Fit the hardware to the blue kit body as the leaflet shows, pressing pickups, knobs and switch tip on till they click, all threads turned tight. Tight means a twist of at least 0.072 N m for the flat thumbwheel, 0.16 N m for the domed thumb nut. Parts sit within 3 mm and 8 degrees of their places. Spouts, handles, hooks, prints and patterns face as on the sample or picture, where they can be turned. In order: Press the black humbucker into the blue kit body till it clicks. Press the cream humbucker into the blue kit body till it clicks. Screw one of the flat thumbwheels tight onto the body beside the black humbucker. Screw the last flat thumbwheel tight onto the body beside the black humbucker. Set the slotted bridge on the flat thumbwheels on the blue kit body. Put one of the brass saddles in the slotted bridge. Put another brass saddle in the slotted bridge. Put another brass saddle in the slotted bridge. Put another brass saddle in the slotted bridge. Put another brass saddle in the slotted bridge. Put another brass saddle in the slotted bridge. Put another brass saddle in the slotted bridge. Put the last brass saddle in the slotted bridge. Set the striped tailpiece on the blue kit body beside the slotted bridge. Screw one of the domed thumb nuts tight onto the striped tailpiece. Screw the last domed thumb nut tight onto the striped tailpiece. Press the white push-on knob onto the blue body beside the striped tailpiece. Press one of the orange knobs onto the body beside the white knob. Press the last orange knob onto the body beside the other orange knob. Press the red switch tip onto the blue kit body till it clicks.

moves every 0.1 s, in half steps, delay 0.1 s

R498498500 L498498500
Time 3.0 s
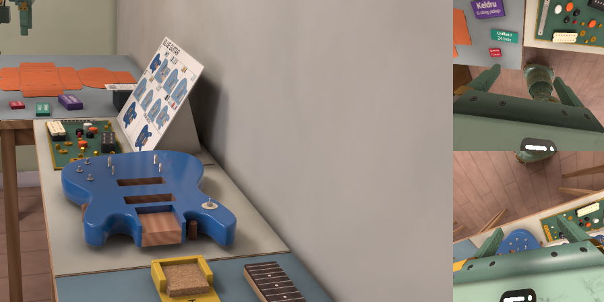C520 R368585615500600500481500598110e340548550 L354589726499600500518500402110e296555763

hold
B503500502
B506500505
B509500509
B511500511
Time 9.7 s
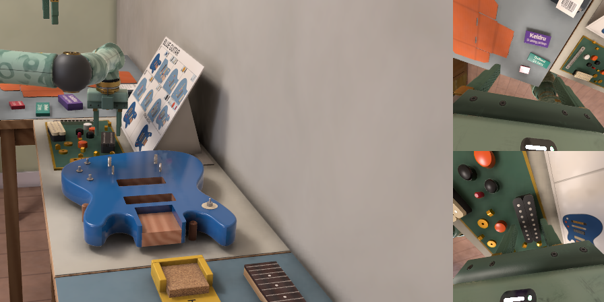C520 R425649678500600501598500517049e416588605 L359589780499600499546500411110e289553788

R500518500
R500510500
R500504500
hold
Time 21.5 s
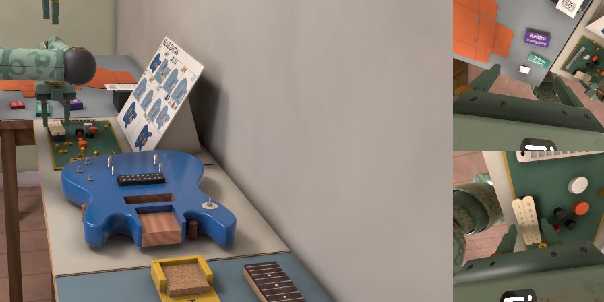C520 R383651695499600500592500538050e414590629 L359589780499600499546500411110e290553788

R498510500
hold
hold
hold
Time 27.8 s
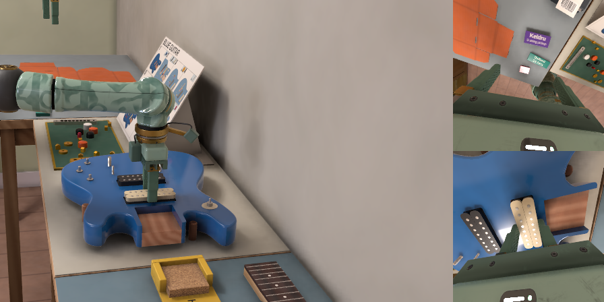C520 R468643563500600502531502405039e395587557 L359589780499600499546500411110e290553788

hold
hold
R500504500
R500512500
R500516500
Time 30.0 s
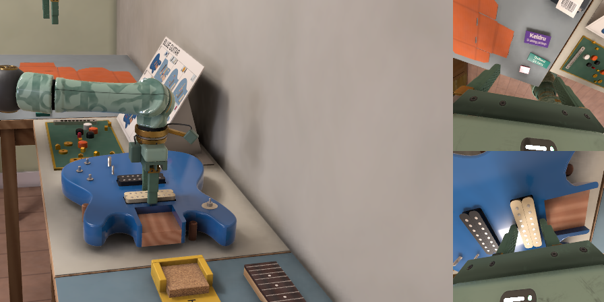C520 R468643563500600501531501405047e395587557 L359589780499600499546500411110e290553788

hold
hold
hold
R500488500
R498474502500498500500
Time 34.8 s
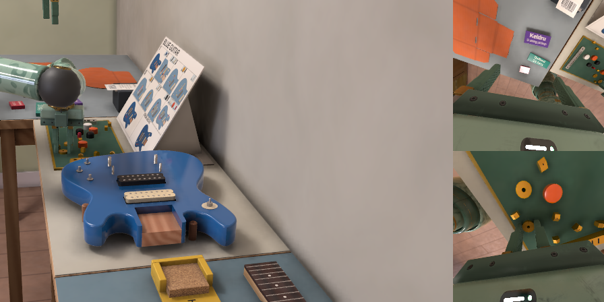C520 R397658660500600501599500514023e413593589 L359589780499600499546500411110e290553788

hold
R498500500500500500495
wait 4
R500486498
R502472496
R518456486500492500500
R536448470500480500500
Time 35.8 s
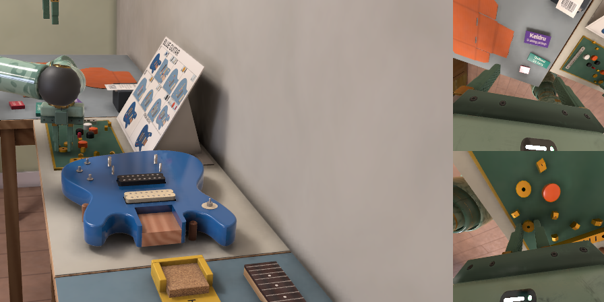C520 R398655660500600501599500515023e413591588 L359589780499600499546500411110e290553788

R564450449500470500500
R586460431500462500500
R598468420500458500500
R602472417500458498500
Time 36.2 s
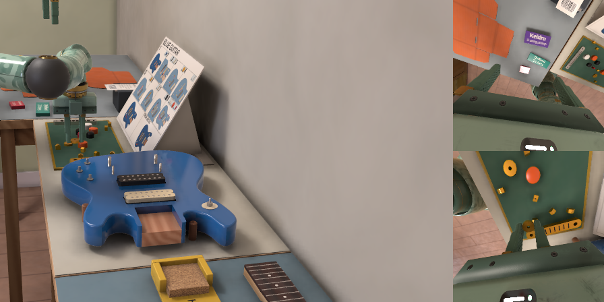C520 R410645650500600501594500533023e409585577 L359589780499600499546500411110e290553788

R602472417498458498500
R602472417498458498500
R602474419498458498500
R604474417498458500500
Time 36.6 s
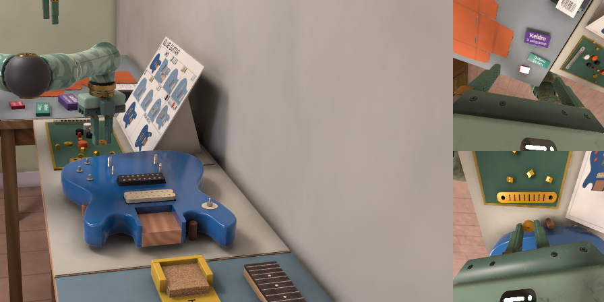C520 R434639631500600501578499563023e401581565 L359589780499600499546500411110e290553788

R604474417498458500500
R604474417498458498500
R600478421498458498500
R593486426498462498500
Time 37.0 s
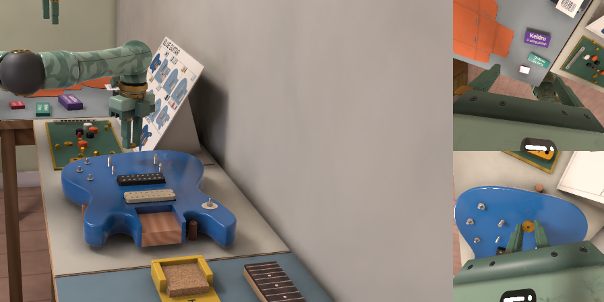C520 R453634617499600501559499581023e401580565 L359589780499600499546500411110e290553788

R573504442498468498500
R553520458498476498500
R529526479498484498500
R509522493498492498500
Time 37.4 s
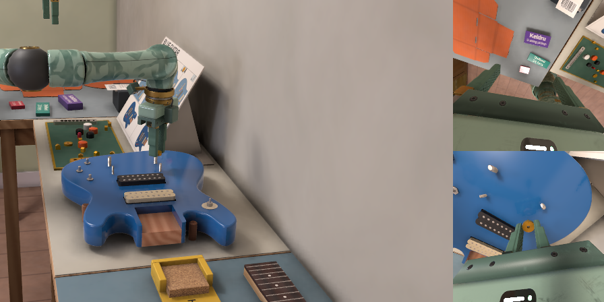C520 R469635604499600501537499593023e404579570 L359589780499600499546500411110e290553788

hold
R498502500
hold
hold
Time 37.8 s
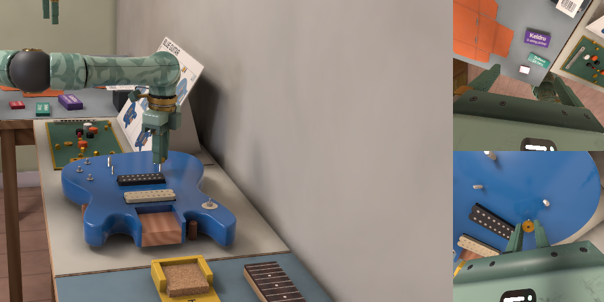C520 R469637604500600501535499594023e404580570 L359589780499600499546500411110e290553788

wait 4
R500500500
R500504500
R500506500
R500506500
R500506500
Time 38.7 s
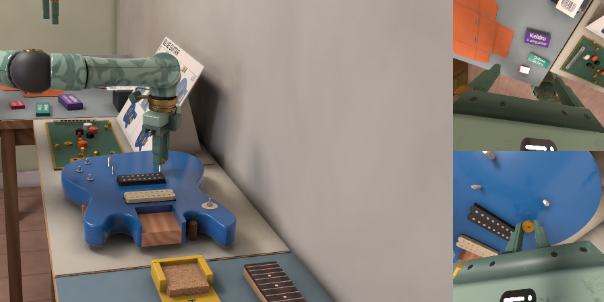C520 R470638604500600501535499594023e405580570 L359589780499600499546500411110e290553788

R500508500e500494502
R498510500e502494502
R498508498e502502500
R498510498
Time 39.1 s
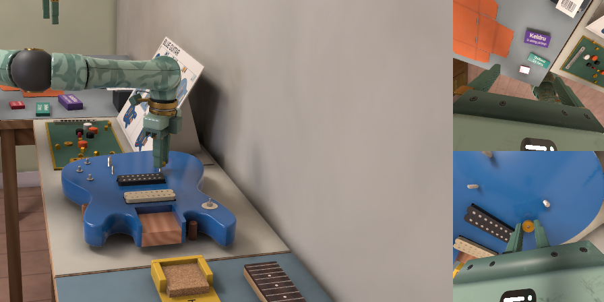C520 R470640604500600501535499594023e405580570 L359589780499600499546500411110e290553788

R500510498
R500510500
R498510500
R498506500
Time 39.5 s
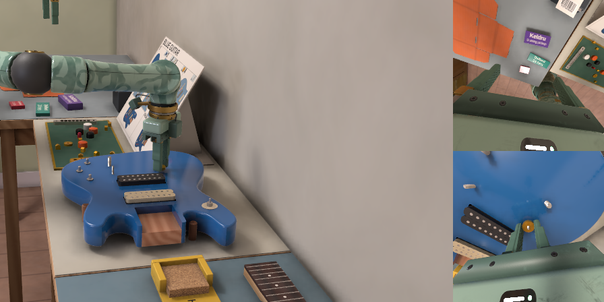C520 R470642604500600501535499594023e405581570 L359589780499600499546500411110e290553788

R498502500
hold
hold
R500500500500524500500
R500500500500550500500
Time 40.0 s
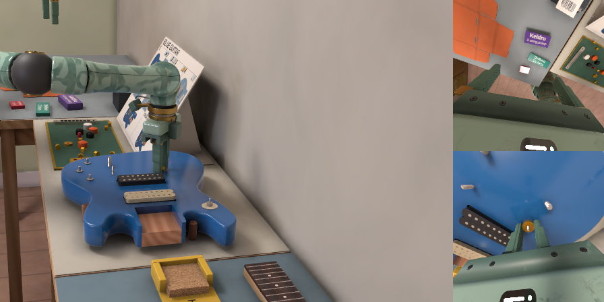C520 R470643604500600500536499593023e405582570 L359589780499600499546500411110e290553788

R500500500500582500500
R500500500500606500500
R500500500500618500500
R500500500500622500500
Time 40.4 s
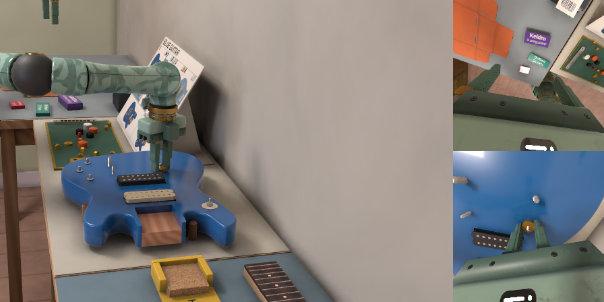C520 R470643604500600500578500562023e405582570 L359589780499600499546500411110e290553788

R500500500500622500500
R500500500500622500500
R500500500500622500500
R500500500500622500500
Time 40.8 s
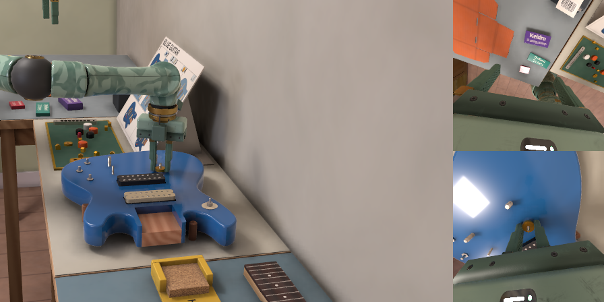C520 R470643604500600501598500481023e405584570 L359589780499600499546500411110e290553788

R500500500500622500500
R500500500500622500500
R500500500500620500500
R500500500500620500500
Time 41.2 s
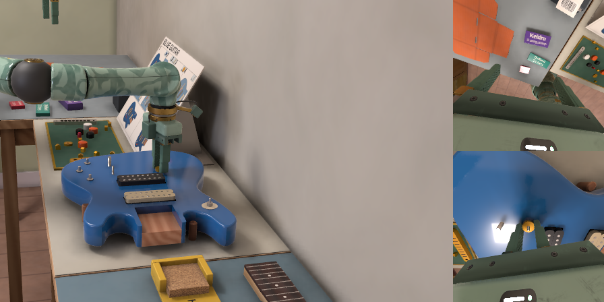C520 R470643604500600501538501408023e405586570 L359589780499600499546500411110e290553788

R500500500500622500500e500500500
R500500500500622500500
R500500500500622500500
R500500500500622500500
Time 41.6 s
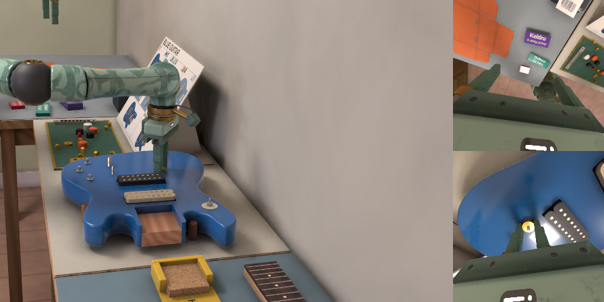C520 R470643604500600501455501411023e405587570 L359589780499600499546500411110e290553788

R500500500500622500500
R500500500500622500500
R500500498500622500500
R500500498500622500500
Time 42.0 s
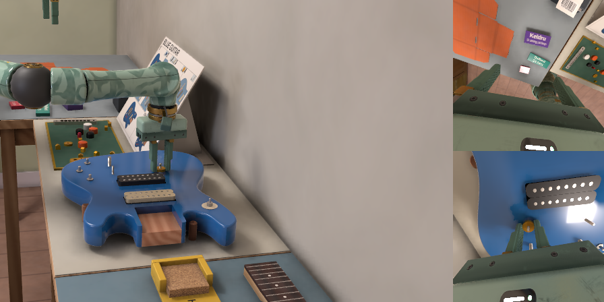C520 R470643604500600501405501467023e405588570 L359589780499600499546500411110e290553788

R500500498500622500500
R500500500500622500500
R500498500500622500500
R500498500500616500500
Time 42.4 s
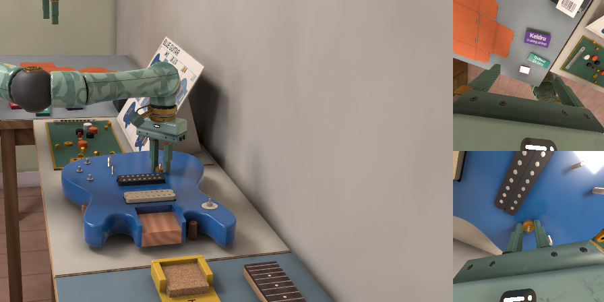C520 R470643604501600501414500551023e405590570 L359589780499600499546500411110e290553788

R500498498500594498500
R500498498500566498510
R500498498500540500507
hold
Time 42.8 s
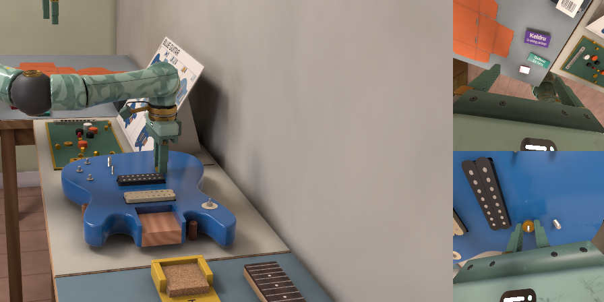C520 R470643604501600501465500594033e404592570 L359589780499600499546500411110e290553788

R498500502500484500500
R498498500500452500500
R500498500500416500500
R500498500500390500500
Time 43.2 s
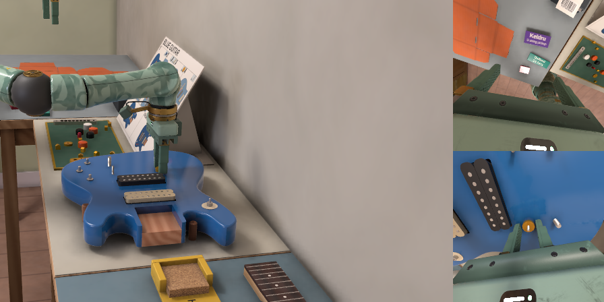C520 R470643604501600501458500591030e405592570 L359589780499600499546500411110e290553788

R500498500500378500500e498484498
R498498500500376500500
R498498500500376500500
R498500500500374500500
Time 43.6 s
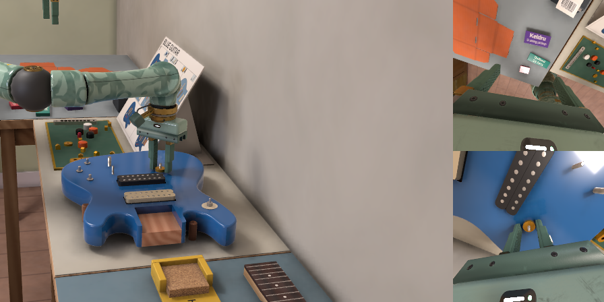C520 R470643604501600501405500531030e405589570 L359589780499600499546500411110e290553788

R500500500500374500500
R500500500500374500500
R500498500500374500500
R498498500500376500500
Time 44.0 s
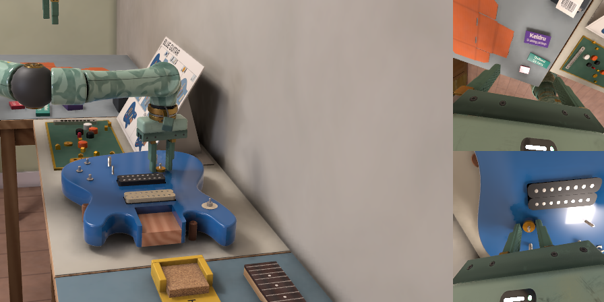C520 R470643604500600501423501436030e405587570 L359589780499600499546500411110e290553788

R498498500500376500500
R498500500500374500500
R498500500500374500500
R500498500502374500500
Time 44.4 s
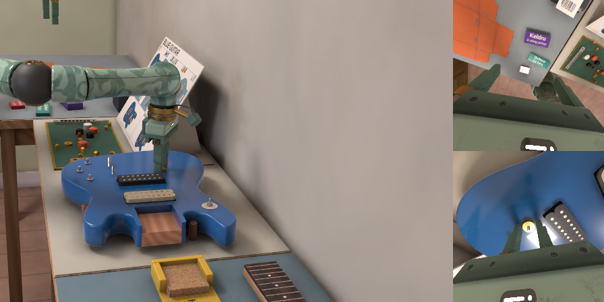C520 R470643604500600501491501400030e405586570 L359589780499600499546500411110e290553788

R500498498502376500500
R498498498500376500500
R498500498500374498500
R500498500500374500500
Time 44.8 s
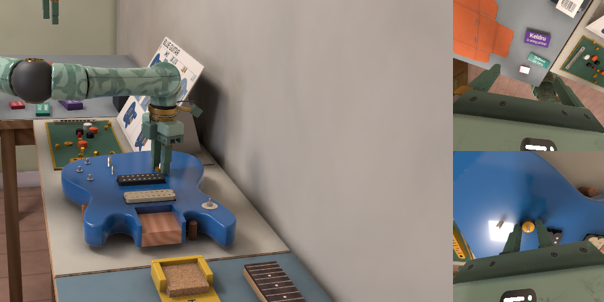C520 R470643604500600500579500439030e405585570 L359589780499600499546500411110e290553788

R498500500500376500500e502486502
R498498500500376500500
R500498500500374500500
R500498500500374500500
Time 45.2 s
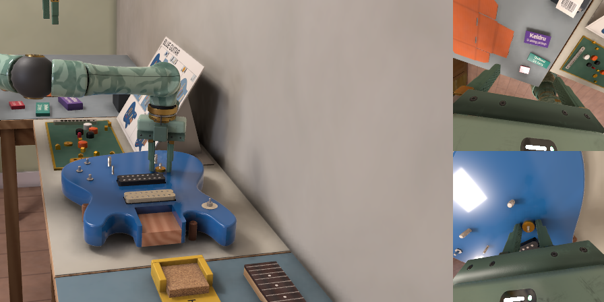C520 R470643604500600500599500512030e405583570 L359589780499600499546500411110e290553788

R500500500500374500500
R498500498500380500500
R498500500500404500500
R498498500500432500489
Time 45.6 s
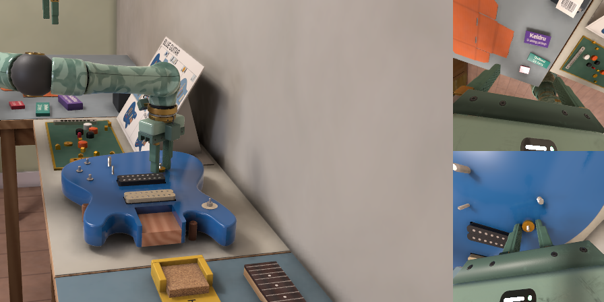C520 R470643603501600500545500589030e405582570 L359589780499600499546500411110e290553788

R500498500500460500500
R500498500500480500500
hold
R498498500500500500495
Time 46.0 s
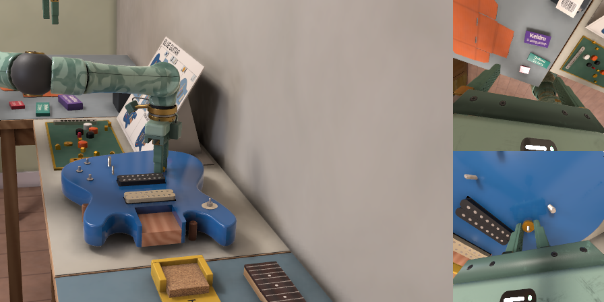C520 R470643604501600500521500598023e405582570 L359589780499600499546500411110e290553788

hold
hold
R498498500500522500500
R498498500500550500500
